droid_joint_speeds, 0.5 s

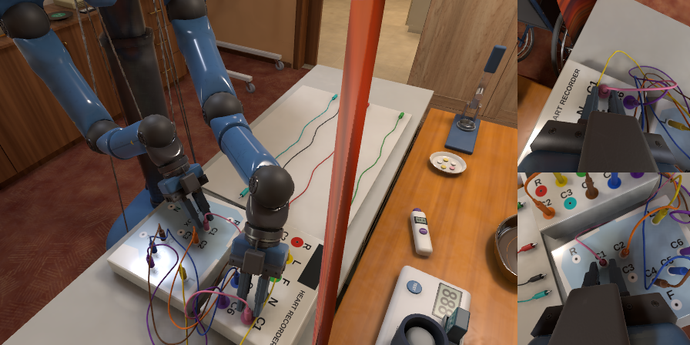R joints -39 37 86 -3 -89 4, 600 189 68, 47 31 -83, 56 -83 0, 21. L joints 10 61 42 22 -75 -39, 834 261 79, 50 -28 -82, -49 -87 0, 21. Torso joints 532. Base. Camera 1149 226 677, -74 13 -66, 19 98 -1

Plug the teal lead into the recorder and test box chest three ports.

[0.00, 0.02, 0.21, 0.00, -0.19, -0.03, 0.55, 0.03, -0.05, 0.30, -0.01, -0.24, 0.05, 0.55, 0.000, 0.000, 0.000, 0.000]
